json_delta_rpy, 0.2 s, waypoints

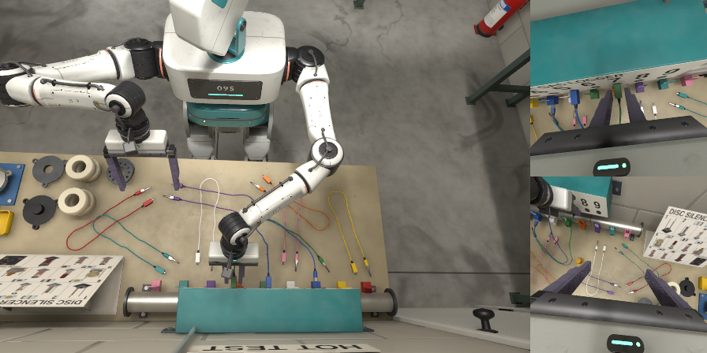R 415 -197 377, 44 1 -90, 2 -100 0, 128. L 654 26 214, 42 0 -91, -3 -100 -1, 29. Base. Camera 671 28 1214, -32 9 -94, 2 100 9

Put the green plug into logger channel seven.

{"right": {"position": {"x": -0.2, "y": 0.0, "z": -0.3}}, "left": {"position": {"x": -1.4, "y": 0.4, "z": 3.9}, "rotation": {"roll": 0.0, "pitch": 0.1, "yaw": 0.0}}, "base": {"forward": -0.1, "left": 0.0, "turn_left": 0.0}}
